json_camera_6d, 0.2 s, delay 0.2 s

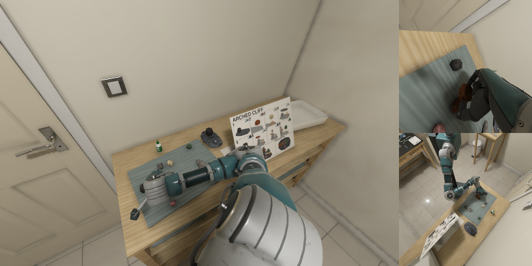R -168 241 677, 25 51 82, -73 -45 51, 23, tips 16 20 107, 17 73 108, 7 44 64, -10 41 57, -22 41 52. Base. Head -57 41. Camera 672, 0 -75 -66
{"arm": {"position": [-0.168, 0.241, 0.677], "rotation": [-0.630, 0.730, -0.263, -0.734, -0.449, 0.510], "gripper": 0.023, "thumb": [0.016, 0.020, 0.107], "index": [0.017, 0.073, 0.108], "middle": [0.007, 0.044, 0.064], "ring": [-0.010, 0.041, 0.057], "little": [-0.022, 0.041, 0.052]}, "base": [0.000, 0.000, 0.000], "head": [-1.000, 0.720]}

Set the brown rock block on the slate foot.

{"arm": {"position": [-0.123, 0.164, 0.754], "rotation": [-0.805, 0.585, -0.096, -0.494, -0.572, 0.655], "gripper": 0.008, "thumb": [0.016, 0.028, 0.105], "index": [0.018, 0.064, 0.105], "middle": [0.007, 0.045, 0.064], "ring": [-0.010, 0.042, 0.056], "little": [-0.021, 0.041, 0.051]}, "base": [0.000, 0.000, 0.000], "head": [-0.998, 0.720]}
